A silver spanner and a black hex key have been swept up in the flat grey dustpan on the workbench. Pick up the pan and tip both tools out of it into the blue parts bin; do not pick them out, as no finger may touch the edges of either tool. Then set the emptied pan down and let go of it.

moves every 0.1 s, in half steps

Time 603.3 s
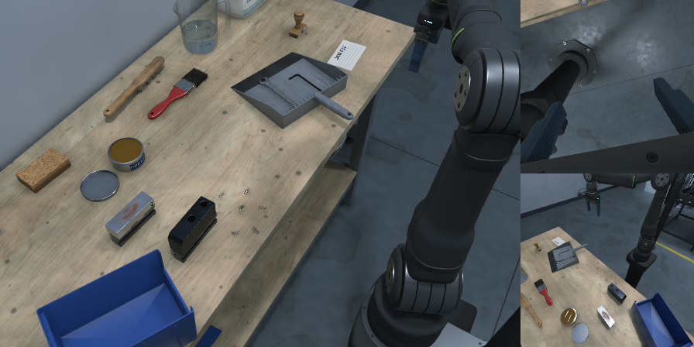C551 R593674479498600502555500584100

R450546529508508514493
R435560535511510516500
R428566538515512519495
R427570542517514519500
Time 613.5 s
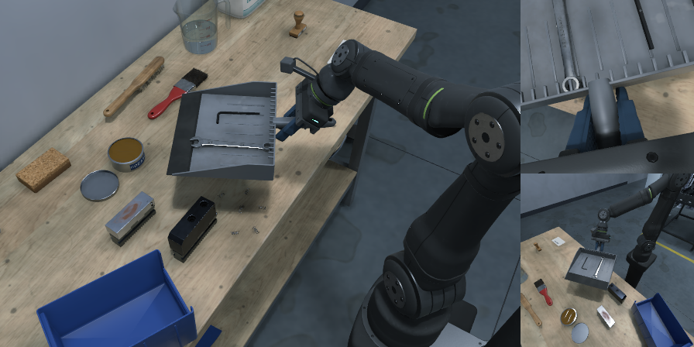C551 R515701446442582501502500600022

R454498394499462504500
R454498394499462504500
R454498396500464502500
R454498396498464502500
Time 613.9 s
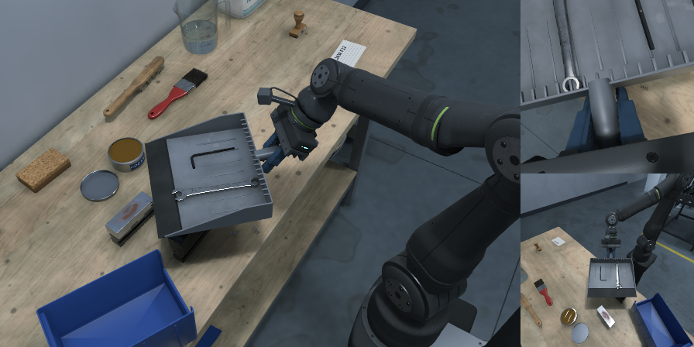C551 R506701424445582485474500597022

R456492396498462500500
R459486401500462498500
R460480405503464494500
R465476414504468491500
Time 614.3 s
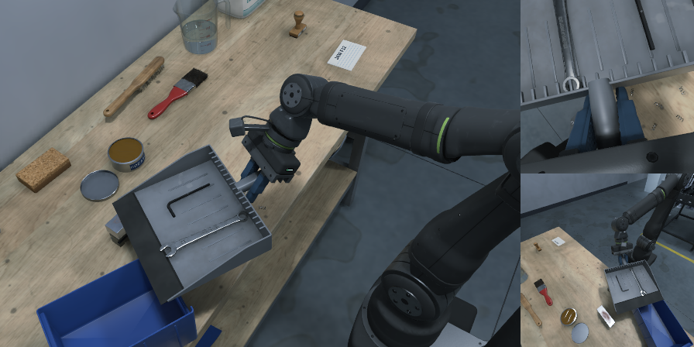C551 R497698403455585473449500586022

R471478426506474491500
R478484443505480493500
R486494465503488494500
R489500482500492498500
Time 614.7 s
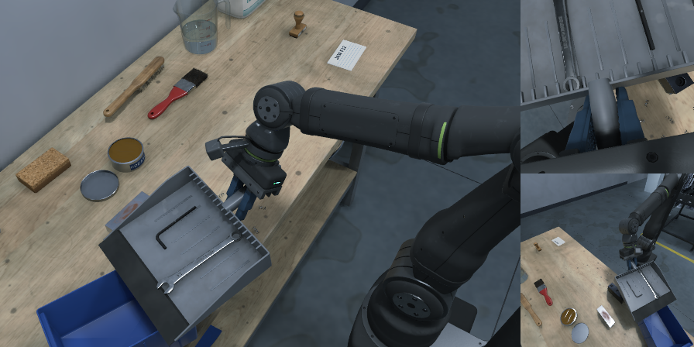C551 R493696393465590473438500579022

R496502491
hold
hold
hold
R498492500500500500500
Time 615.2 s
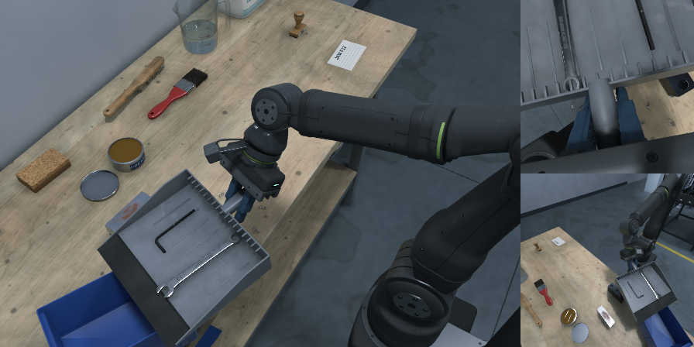C551 R493696392465589472437500578022

R498484498503500496500
R497474495508500491500
R493468493513500486500
R490466490513500484500
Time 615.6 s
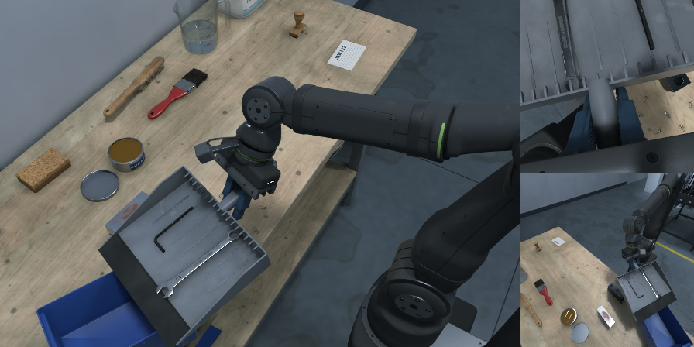C551 R492692391472594478437499578022

R486462487513498482500
R484456487514500480500
R482454487515500482500
R481452484515500482500
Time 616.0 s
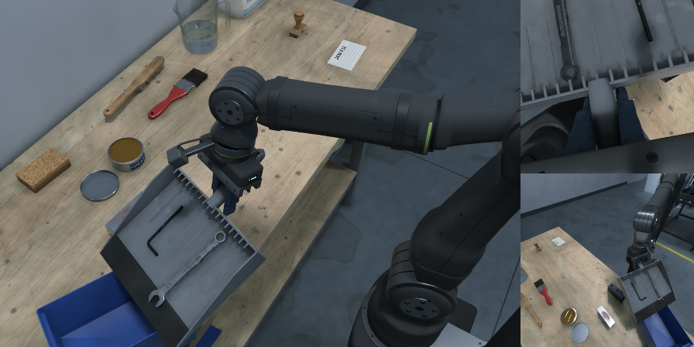C551 R489683388487599491437499578022

R479454482513500482500
R475456479513500482500
R475456479513500482500
R471458479514500480500
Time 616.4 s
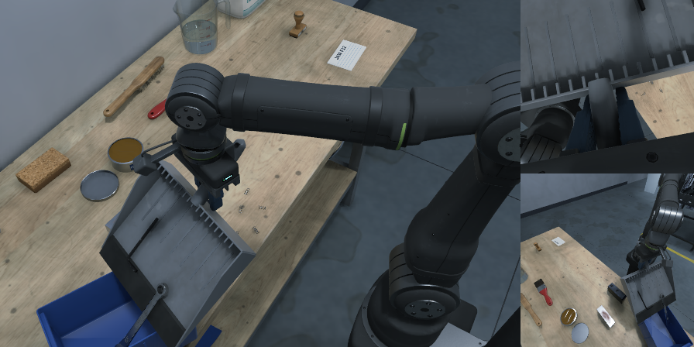C551 R484673384502600503437499578022

R471462479513500482500
R470466476515498482500
R474468477513500482500
R479478482510500488500
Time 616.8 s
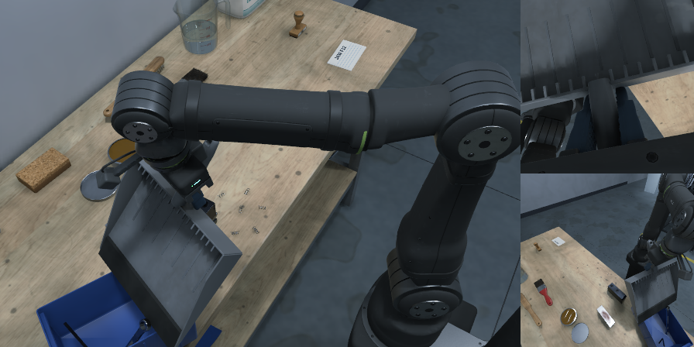C551 R478666380517597514437500577022

R486486489505500493500
R495492495
hold
hold
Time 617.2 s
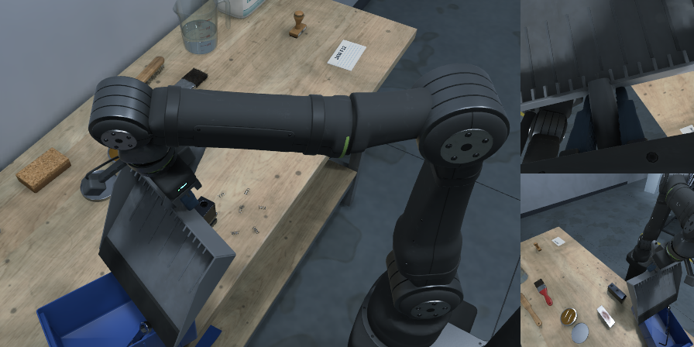C551 R477664378521596517437500577022

R498498500500500500500
hold
hold
hold
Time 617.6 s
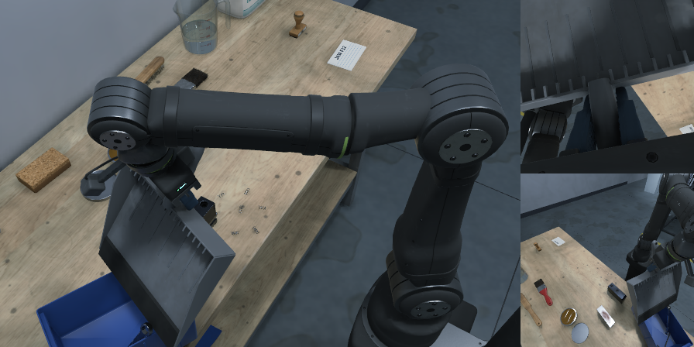C551 R476664378521596517437500577022

R500500500
hold
R500490500
R500476500
R500468502495500507500
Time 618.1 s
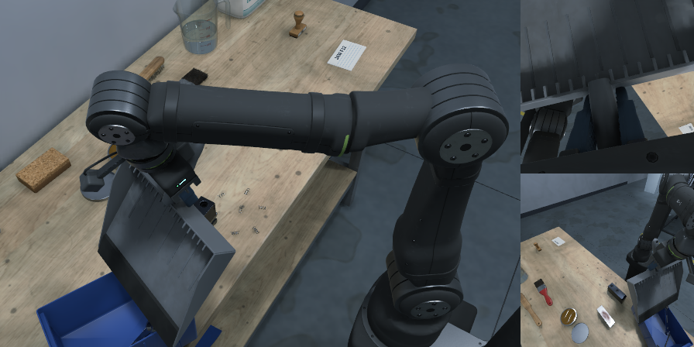C551 R476661378521596517437500577022

R499468504487502516500
R506486513482506523500
R511520526481512527500
R521542542480516529500
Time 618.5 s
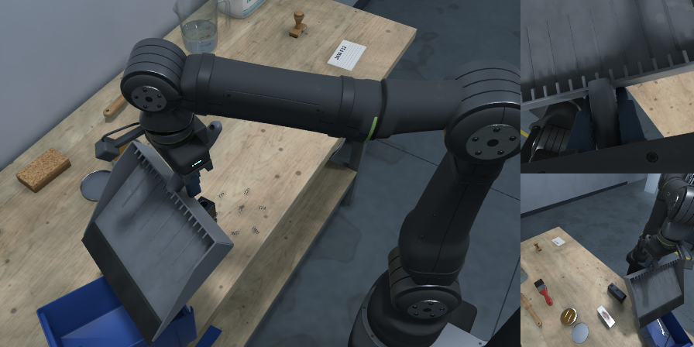C551 R478662382504600503442500581022

R527548554483518527500
R533546565485522526500
R536546572485526526500
R540544581487528524500
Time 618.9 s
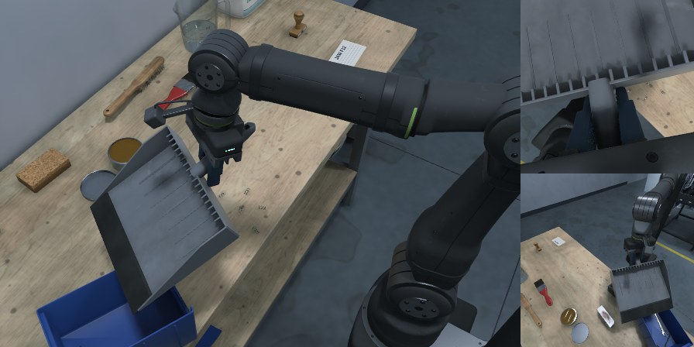C551 R485672397484598492457500590022

R543544585490530523500
R543542587494530521500
R545540589496530520500
R546540592497530518500
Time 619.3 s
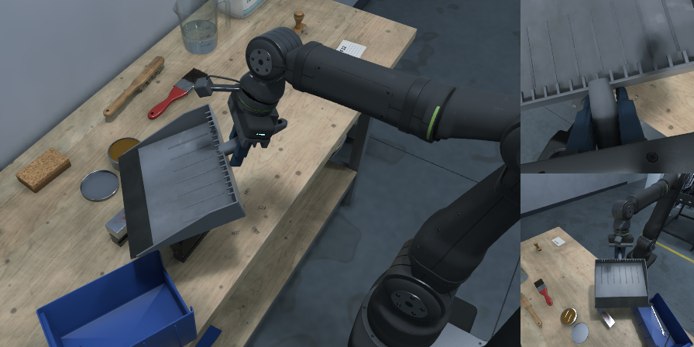C551 R494681416467594493478500598022

R546538592497528518500
R548536594497530516500
R548534596499532514500
R548532594501530514500
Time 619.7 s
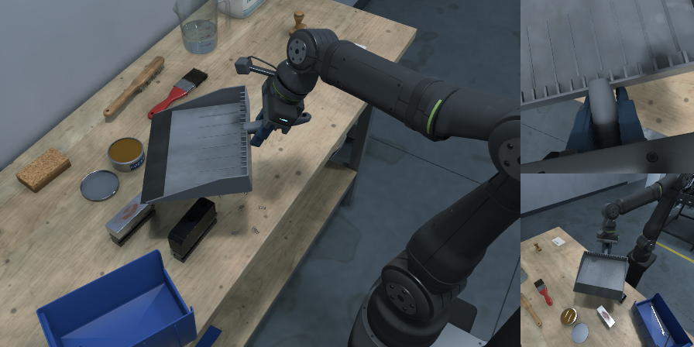C551 R505689436456590501501500600022

R549532598501530514500
R549530596502532513500
R549526596502532511500
R549524596502530509500
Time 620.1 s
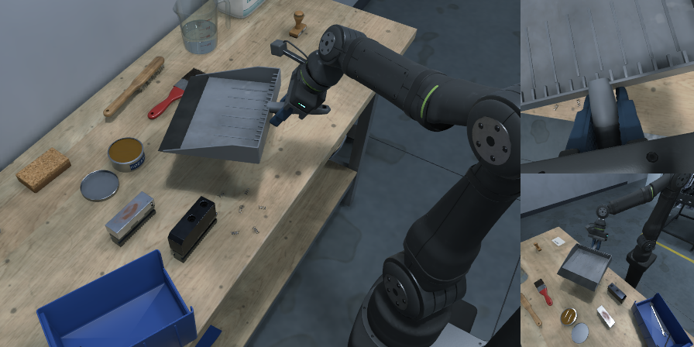C551 R516696457449585513524500597022

R551522601502530509500
R553516601503532507500
R554512603503532505500
R554510603502532502500
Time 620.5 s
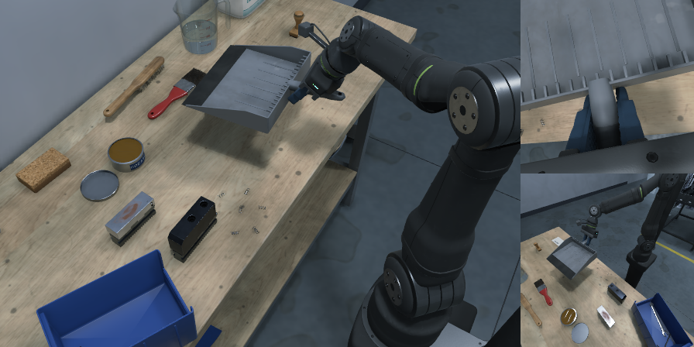C551 R527699478451583526546500589022

R555510601502532500500
R555516599502532500500
R553526597502530500500
R548542592500528502500
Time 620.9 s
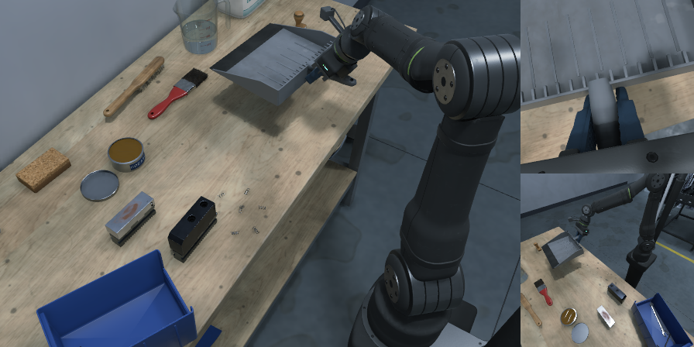C551 R539704499459583537566500575022

R542560581500526502500
R533580563502520500500
R521596542502512500500
R510604524502506500500
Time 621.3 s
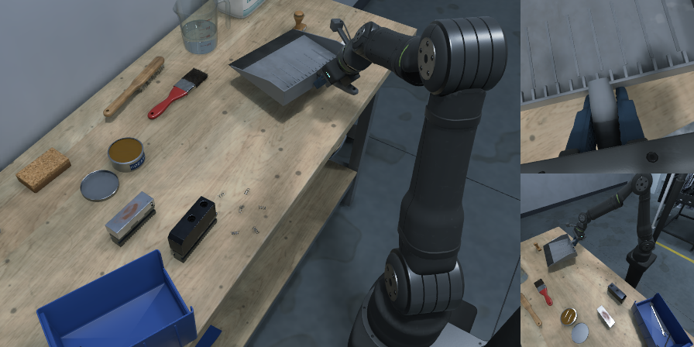C551 R546722511463583542576500565022

R501600508
R498584500500500500500
R496564497
R498538500
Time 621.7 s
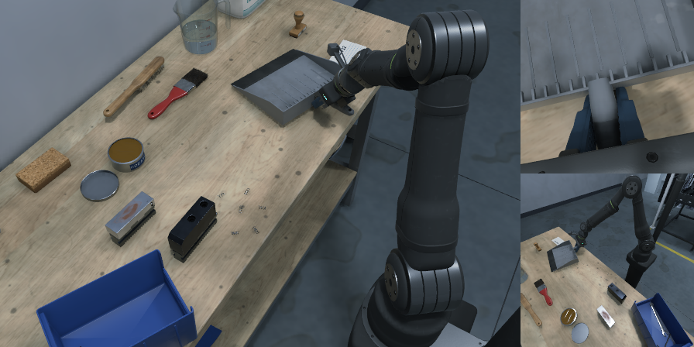C551 R546739512464583542576500565022

R498524500
R500510500
hold
hold
R498500500500500500522
